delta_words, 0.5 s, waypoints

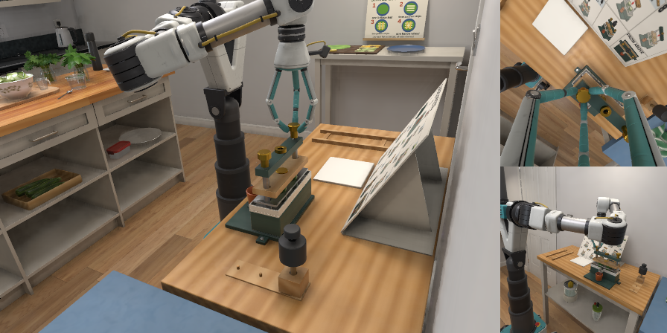R 81 328 862, -1 100 0, -25 0 -97, 24, tips 0 -20 198, 16 9 199, -15 9 199. Base. Camera 539, -3 44 89, 100 8 0

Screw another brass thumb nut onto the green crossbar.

R right 1 down 2 away 2 cw 70 close 15t500507498i489494496m511493496 B500500500
